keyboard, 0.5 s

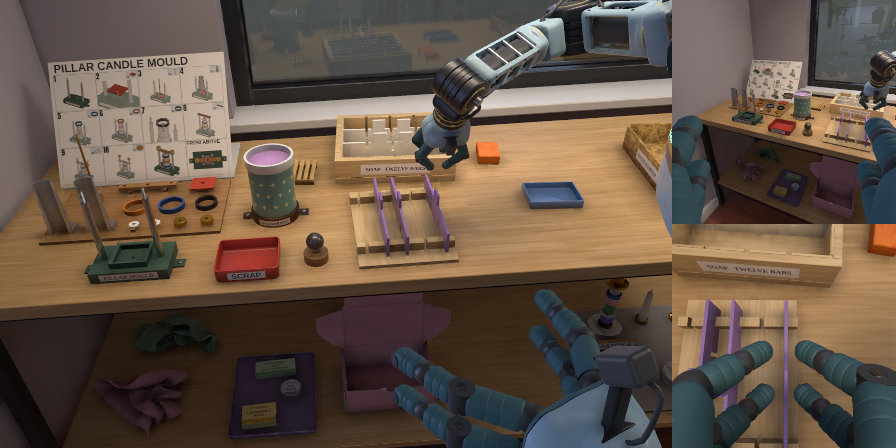R 173 524 982, -4 85 53, 100 0 7, 15, tips 19 -15 131, 19 16 131, -19 15 131, -19 -15 131. L 96 329 300, -45 8 89, 89 2 45, 112, tips 19 66 131, 19 -66 131, -19 -66 131, -19 66 131. Base. Camera 677, -3 57 82, 100 5 0

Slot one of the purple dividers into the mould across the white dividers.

R> f4
